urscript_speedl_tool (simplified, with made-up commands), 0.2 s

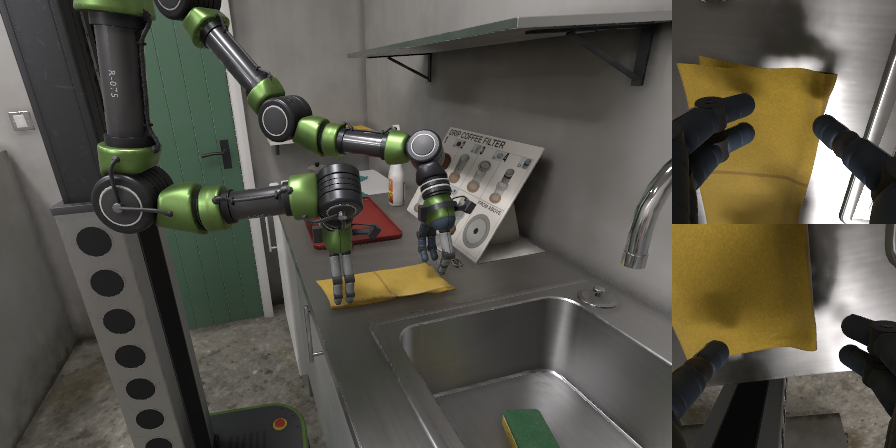R -18 405 703, -1 100 6, 15 6 -99, 78, tips 0 -48 146, 12 47 146, -12 47 147. L 191 394 757, -1 100 4, 21 4 -98, 40, tips 0 29 145, 12 -28 146, -12 -28 147. Base. Camera 453, -2 36 93, 100 6 0

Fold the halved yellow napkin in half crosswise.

right: speedl(in_tool([0.041, 0.047, -0.064, -0.02, 0.02, 0.75]), a=5)
right: rq_move(96)
right: set_thumb([0.000, 0.000, 0.000])
right: set_index([0.000, 0.000, 0.000])
right: set_middle([0.000, 0.000, 0.000])
left: speedl(in_tool([-0.099, -0.188, -0.025, -0.03, -0.01, -0.04]), a=5)
left: rq_move(173)
left: set_thumb([0.000, 0.000, 0.000])
left: set_index([0.000, 0.000, 0.000])
left: set_middle([0.000, 0.000, 0.000])
set_base([0.000, 0.000, 0.00])
